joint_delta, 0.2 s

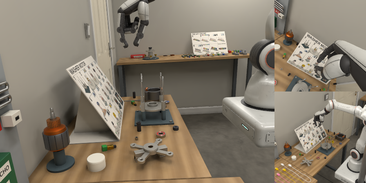R joints 13 -15 114 -4 54 -32, 540 -58 1132, 0 0 -100, 100 0 0, 0, tips 29 63 174, 30 102 180, 9 62 106, -14 57 94, -30 55 86. Torso joints 470. Base. Camera 528 767 1165, 2 -96 -27, -100 0 -6

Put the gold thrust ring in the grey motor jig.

R544531498550472439500t500500500i500497499m500500500r500501500l500500500 B500500500
